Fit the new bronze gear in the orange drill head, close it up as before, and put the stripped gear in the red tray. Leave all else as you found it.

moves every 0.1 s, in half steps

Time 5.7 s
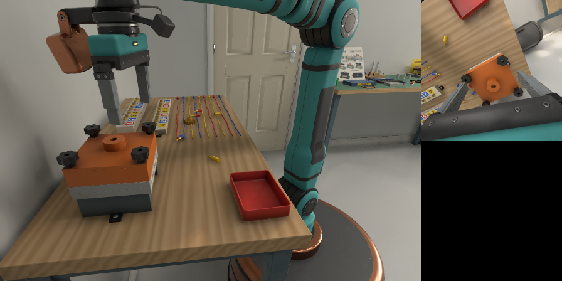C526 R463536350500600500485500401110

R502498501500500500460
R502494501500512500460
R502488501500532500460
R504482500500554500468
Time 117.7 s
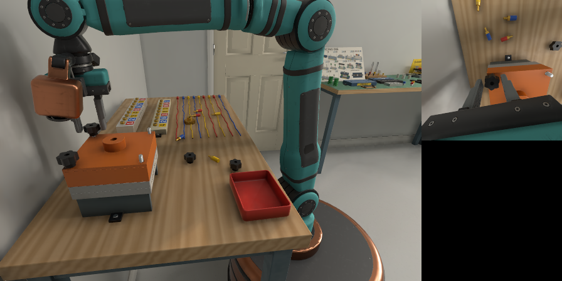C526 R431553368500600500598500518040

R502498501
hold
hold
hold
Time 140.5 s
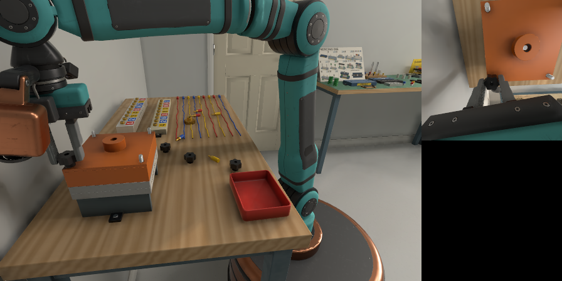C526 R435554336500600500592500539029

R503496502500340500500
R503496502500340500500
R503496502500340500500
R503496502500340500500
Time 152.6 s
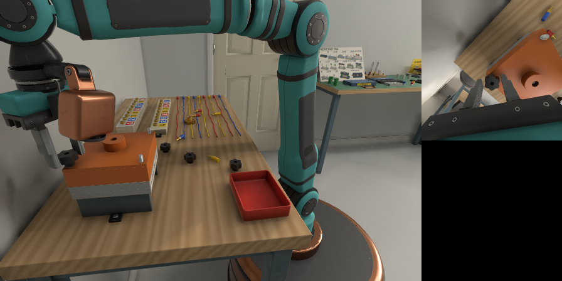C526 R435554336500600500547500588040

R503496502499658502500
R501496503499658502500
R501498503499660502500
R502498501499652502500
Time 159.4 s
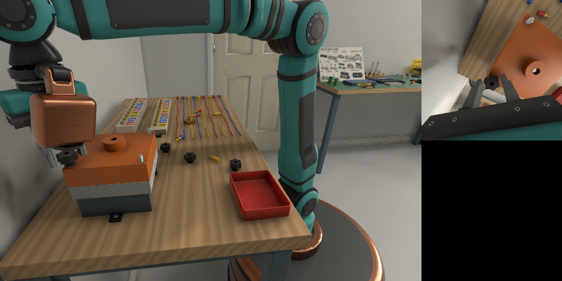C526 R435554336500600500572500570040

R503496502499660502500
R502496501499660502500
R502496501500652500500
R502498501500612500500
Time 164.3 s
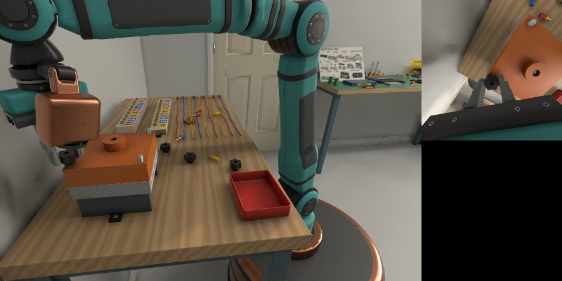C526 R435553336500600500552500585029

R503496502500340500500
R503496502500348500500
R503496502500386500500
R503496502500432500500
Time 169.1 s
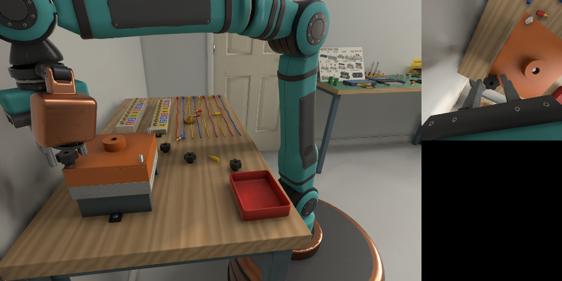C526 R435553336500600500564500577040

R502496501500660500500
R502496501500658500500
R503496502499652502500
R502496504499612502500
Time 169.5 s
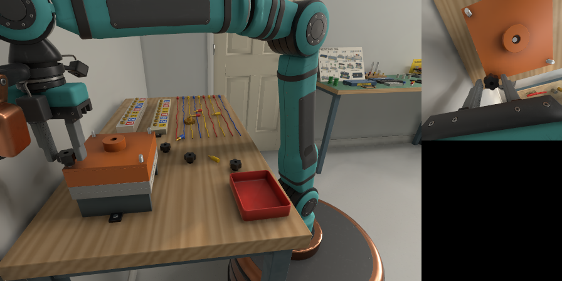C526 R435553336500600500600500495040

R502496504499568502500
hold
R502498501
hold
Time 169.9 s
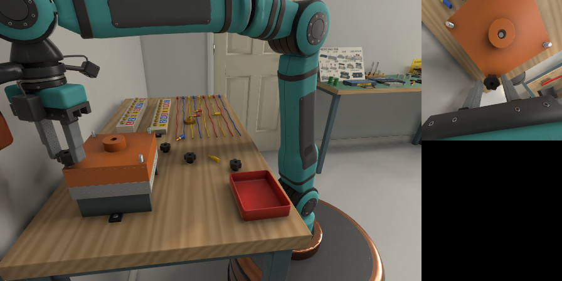C526 R435553336500600500597500475040

hold
R503498502500452500460
R503498502500406500500
R503496502500366500500
R503496502500348500500
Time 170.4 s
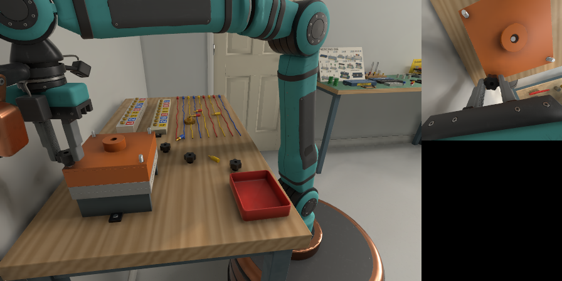C526 R435553336500600500600500500030

R503496502500342500500
R503496502500340500500
R503496502500340500500
R503496502500342500500
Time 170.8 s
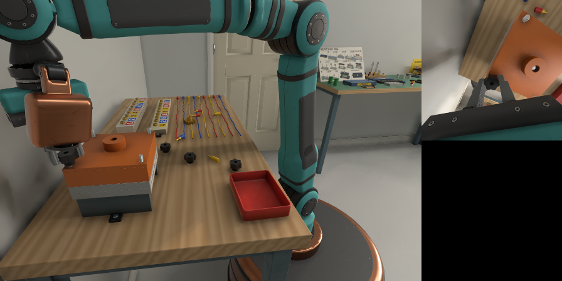C526 R435553336500600500560500580030

R503496502500342500500
R503496502500348500500
R503496502500386500500
hold
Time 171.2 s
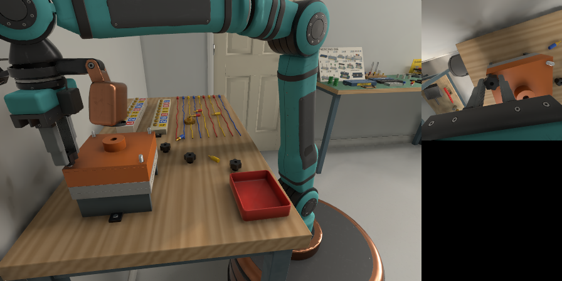C526 R435553336500600500486500599030

hold
hold
hold
hold
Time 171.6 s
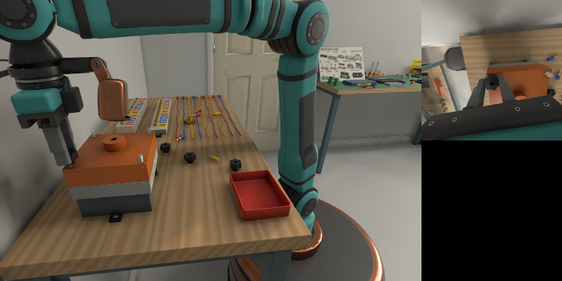C526 R435553336500600500473500596030

R503496502500544500510
R503496502500588500500
R503496502500628500500
R502498501499644502500
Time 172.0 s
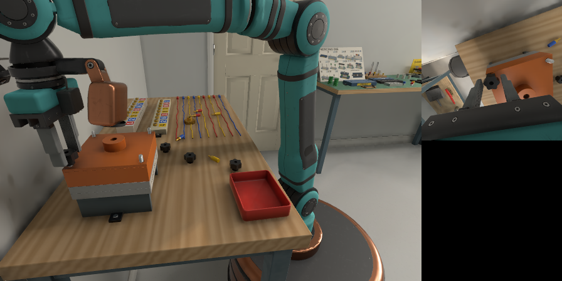C526 R435553336500600500497500600040

R502498501499648502500
R502498501499650502500
R503496502498650499500
R502498501498650499500
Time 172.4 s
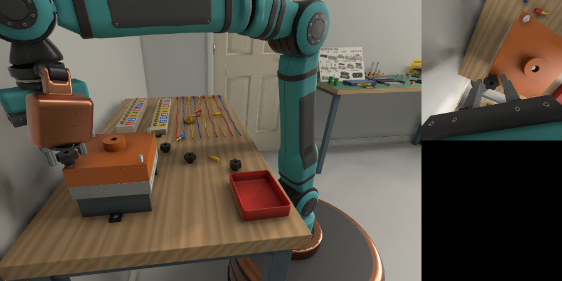C526 R435553336500600500575500567040

R502498501500650500500
R502498501499644502500
R503496502499606502500
R503496502499564502500
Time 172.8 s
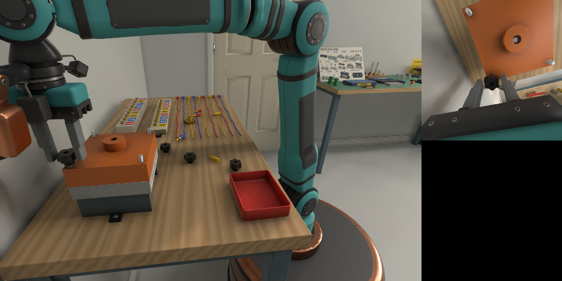C526 R435553336500600500600500498040

hold
hold
hold
hold
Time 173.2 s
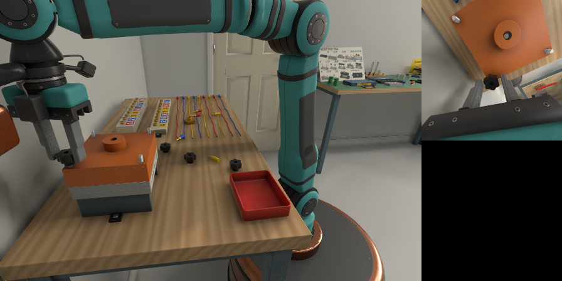C526 R435553336500600500599500486040

R503496502500500500460
hold
hold
R503496502
R503496502500492500500
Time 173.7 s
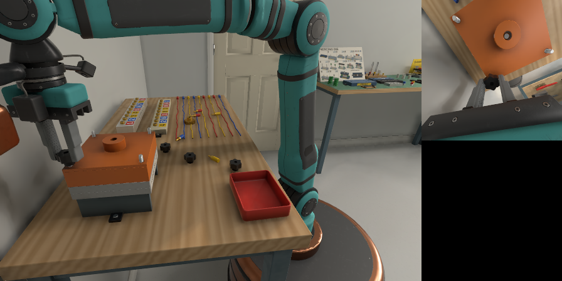C526 R435553336500600500599500486030

R503496502500456500500
R503496502500416500500
R503494502500382500500
R503494502500364500500
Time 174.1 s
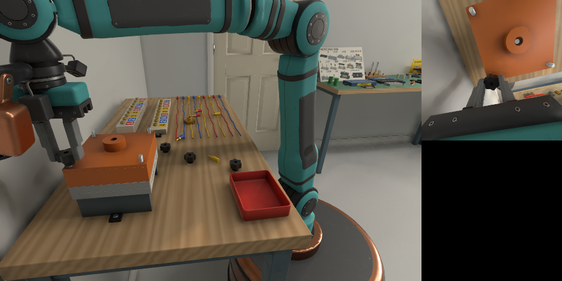C526 R435553336500600500598500518030

R503494502500358500500
R503494502500356500500
R503492502500356500500
R503492502500356500500
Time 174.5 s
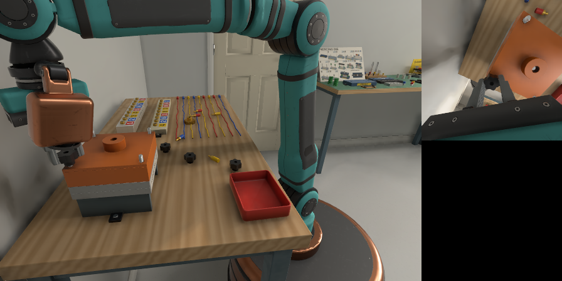C526 R435553336500600500560500580030

R502492501500356500500
R501490503500362500500
R501494503500398500500
R501496503500438500500
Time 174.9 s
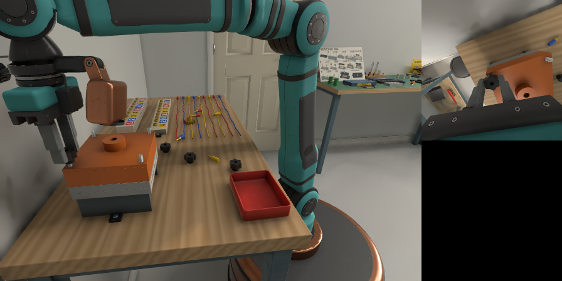C526 R435552336500600500492500600030

hold
hold
hold
hold
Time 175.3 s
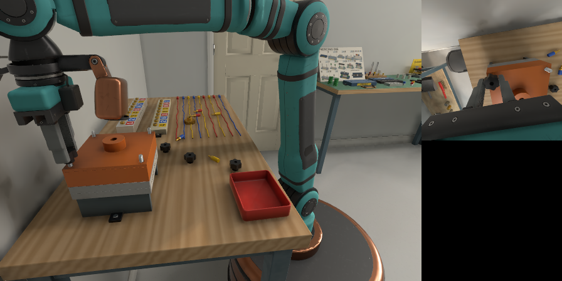C526 R435552336500600500481500598030

R503478502
R508460510500504500500
R524446533500512500500
R544444563500520500500
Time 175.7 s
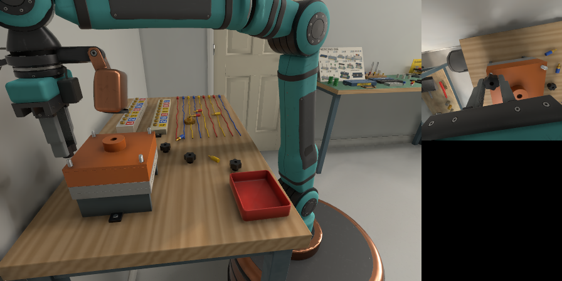C526 R435548337500600500482500598030

R563456593500530500500
R575468612500534500500
R583482622500538500500
R588490627502540501500
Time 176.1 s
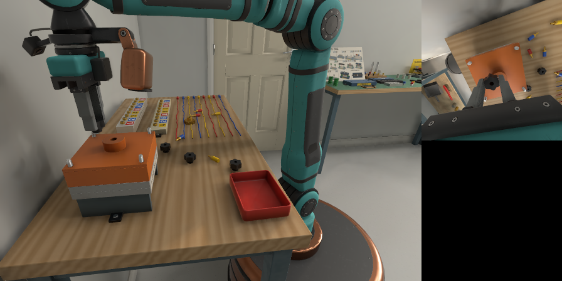C526 R445543352500600499498501600030

R589496628502542501500
R588500629502542501500
R587506628501542498500
R585514627501544498500
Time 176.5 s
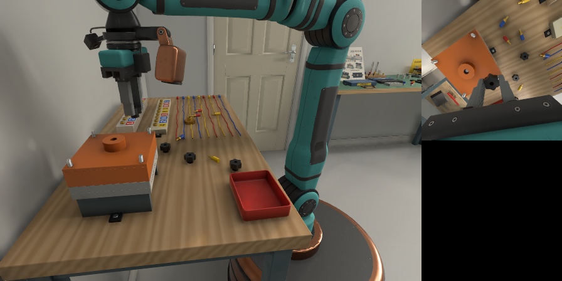C526 R458543371499600500520500598030

R584528625501546498500
R582544621500550500500
R576566610500552500500
R569586599500554500500
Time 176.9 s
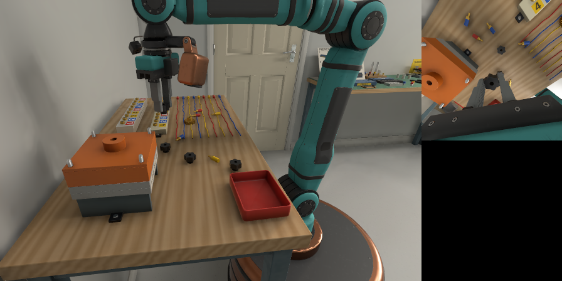C526 R470549390500600499544501590030

R557606580502554501500
R546622564502552501500
R532630544502550501500
R520630528500544500500
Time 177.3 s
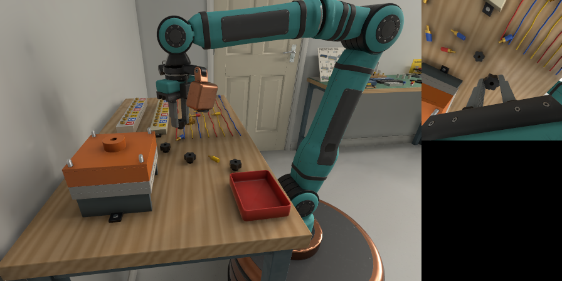C526 R478566401500600500567500574030

R512610514500532500500
R508584507
R505556503500508500500
R502538501
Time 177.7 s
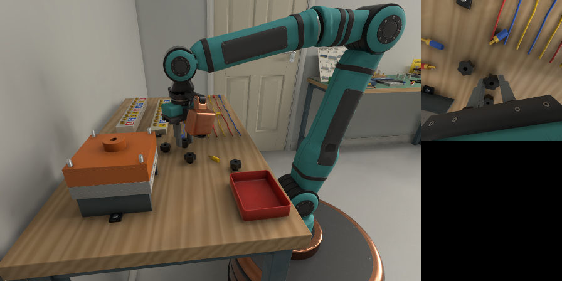C526 R479581403500600500577500564030

R502522501
hold
hold
R503500499
hold
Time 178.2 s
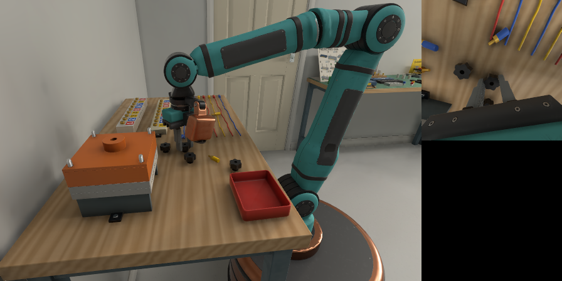C526 R479584403500600500577500564030

hold
R503500499500500500532
hold
hold
hold
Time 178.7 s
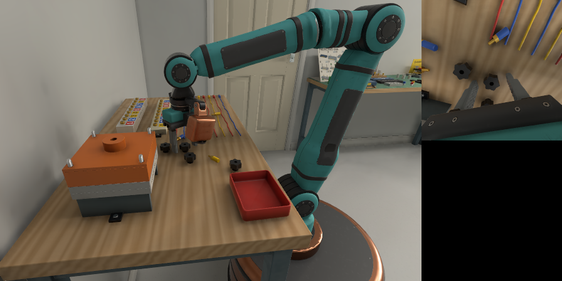C526 R479585403500600500577500564062

hold
hold
R502484501
R502462501
R498426496500502500500
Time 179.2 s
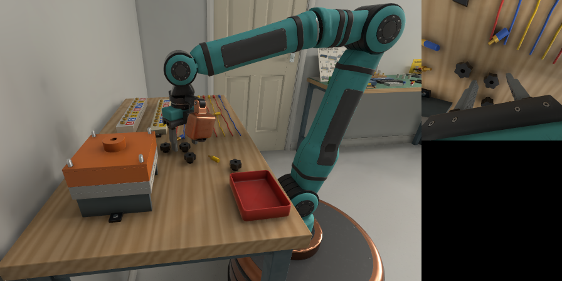C526 R479582403500600500577500564062

R493392489500504500500
R484372472500508500500
R473368451500516500500
R457380428500522500500
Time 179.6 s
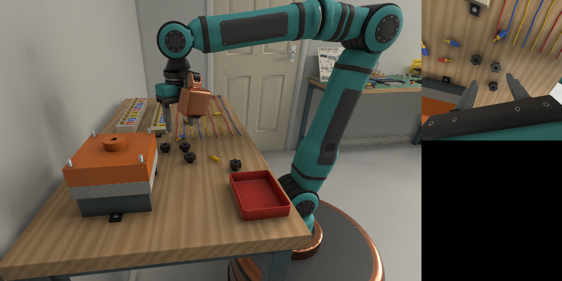C526 R476564399500600500580500560062

R444398406500530500500
R432422387500534500500
R426442377500538500500
R422460370500542500500
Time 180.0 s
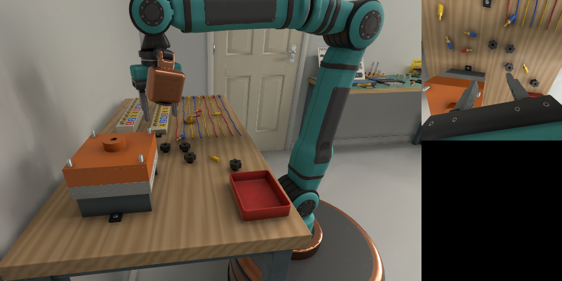C526 R466552382500600500589500545062

R419472366500544500500
R419482366499544502500
R422488370499542502500
R434500388497538501500
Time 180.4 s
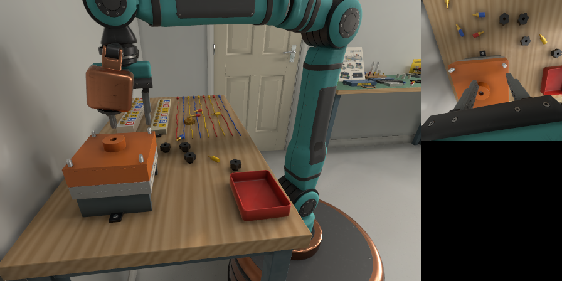C526 R454549362500600501597500523062

R451516418497530501500
R471532450497520501500
R488544477
R498540492
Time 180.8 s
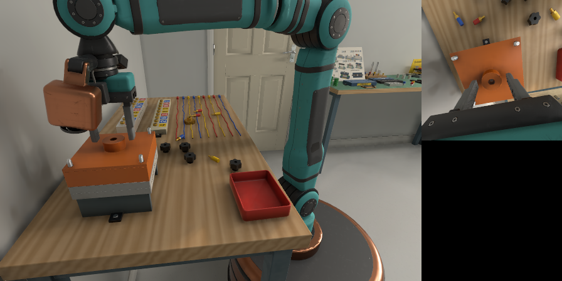C526 R449553354500600500599500513062

R501528498
hold
R502502501500500500500
hold
hold
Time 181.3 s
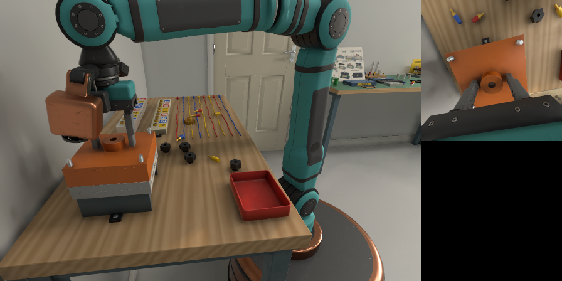C526 R449556354500600500599500512062

R502498501500500500460
R502498501500500500460
R502498501500500500460
R502498501500500500490
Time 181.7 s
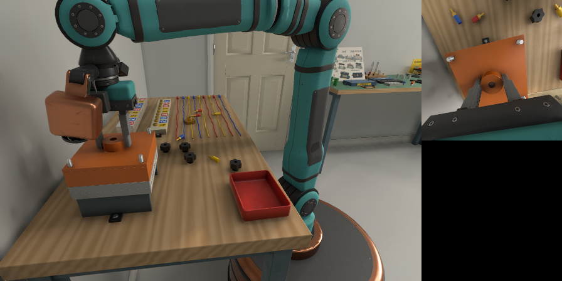C526 R449556354500600500599500512044

R502494501500500500490
R502480501500500500490
R502462501
R502440501
R503422502
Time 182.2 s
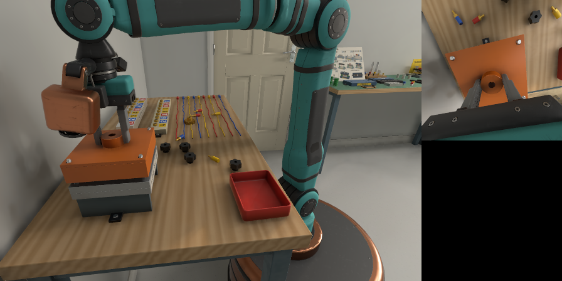C526 R448553354501600500599499512044

R503408502
R505410503
R515416502
R531428502
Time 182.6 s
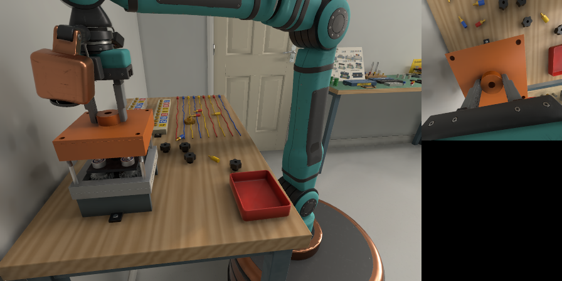C526 R449542354500600500599500512044

R562434502
R591438503
R616440504
R630446505
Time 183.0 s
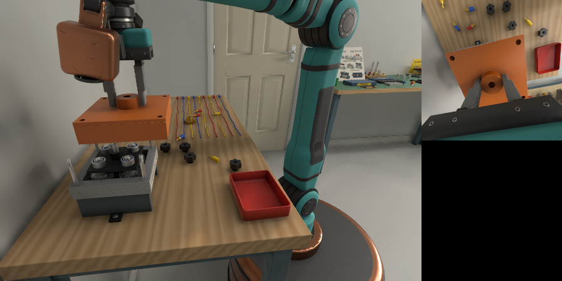C526 R462533354500600500599500512044

R633468503
R631494503
R616536501
R596570503
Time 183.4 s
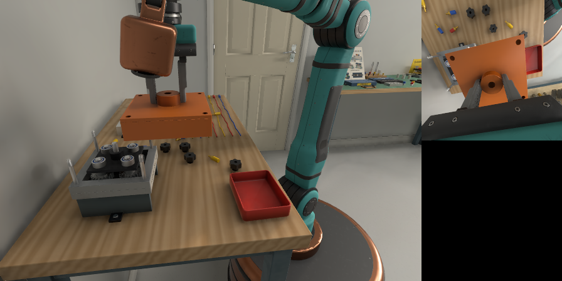C526 R481534354500600500599500512044

R571600502
R549618504
R531626502
R520628502
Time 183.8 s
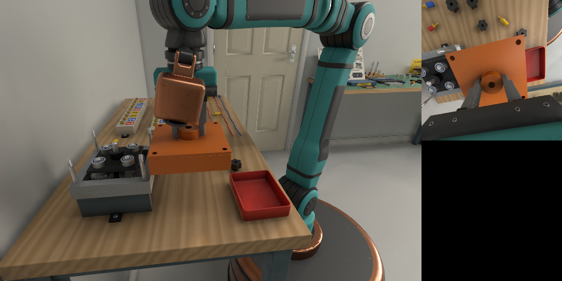C526 R488553354500600500599500512044

R511624502
R506614501
R503590502
R503566502
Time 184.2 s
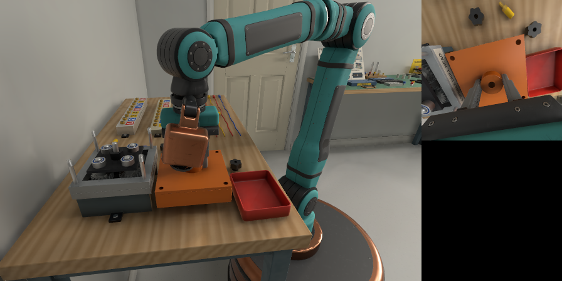C526 R489571354500600500599500512044

R503542502
R503526502
hold
R502502501
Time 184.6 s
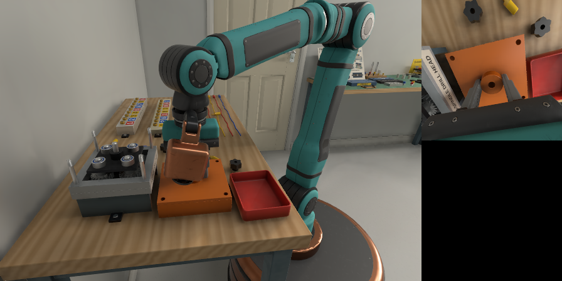C526 R489576354500600500599500512044

hold
hold
R502490501
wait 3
R502498501500500500522
hold
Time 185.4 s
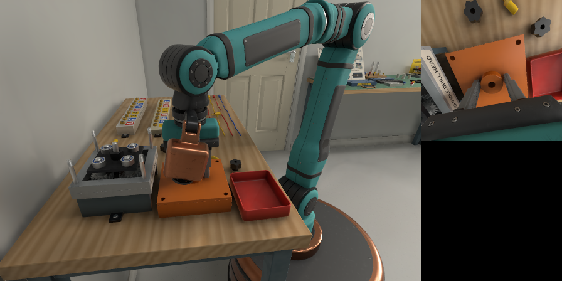C526 R489576354500600500599500512063

hold
hold
R502498501
R503480502
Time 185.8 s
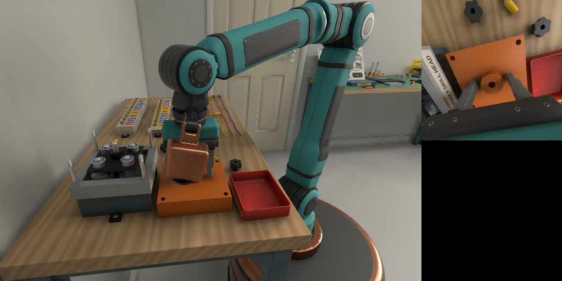C526 R489576354500600500599500512066

R502458501
R492422502
R476392502
R444380500
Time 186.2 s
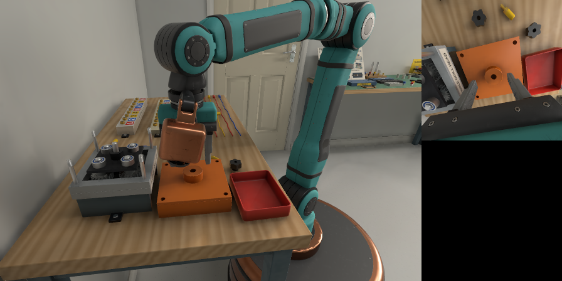C526 R488568354500600500599500512066

R414386500
R384408499
R366426499
R356446500
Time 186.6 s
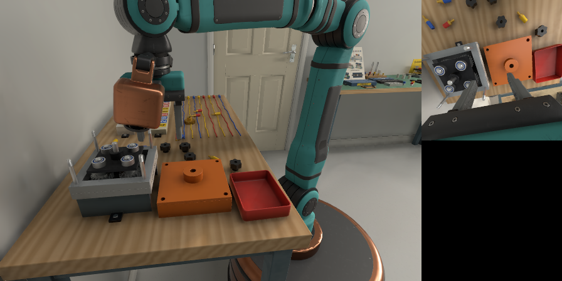C526 R473552354500600500599500512066

R351460500
R372478500
R400494501
R439504501
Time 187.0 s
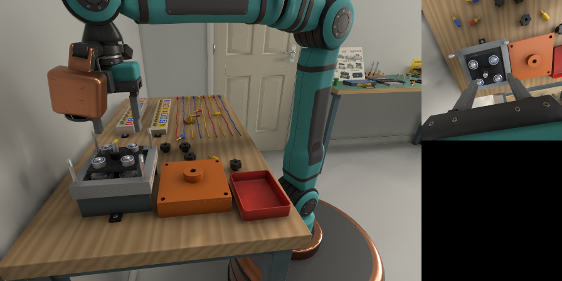C526 R451548354501600500599499512066

R470504503
hold
hold
hold
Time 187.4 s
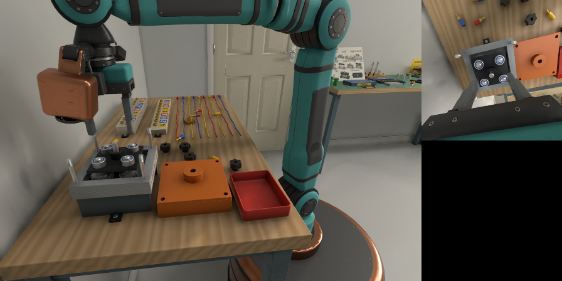C526 R449548354500600500599500512066

R502520501500500500474
R502542501
R502560501
R502566501
